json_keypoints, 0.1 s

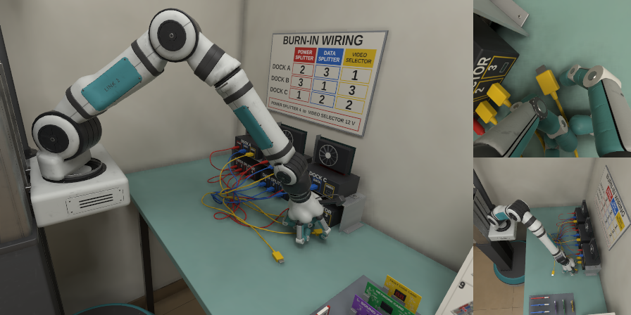R 624 -352 815, 46 -10 -88, -84 28 -47, 39, tips 0 28 99, 27 -9 147, 16 22 108, -16 22 108, -24 -8 146. Base. Camera 16 -758 1305, 56 75 -36, 81 -58 6
{"arm": {"points": [569.1, -340.2, 920.9, 648.9, -359.9, 828.7, 599.4, -343.5, 801.2], "thumb": [0.0, 28.4, 99.5], "index": [27.0, -8.5, 146.8], "middle": [15.8, 22.1, 108.2], "ring": [-15.7, 21.9, 108.1], "little": [-23.7, -7.8, 146.3]}, "base": [0.0, 0.0, 0.000]}

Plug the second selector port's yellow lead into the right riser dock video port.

{"arm": {"points": [569.8, -339.8, 919.8, 648.2, -363.1, 827.3, 600.6, -343.0, 800.3], "thumb": [0.0, 27.8, 99.8], "index": [26.9, -8.4, 146.7], "middle": [15.7, 22.1, 108.2], "ring": [-16.0, 21.6, 108.2], "little": [-24.1, -7.5, 145.9]}, "base": [0.1, 0.0, 0.000]}
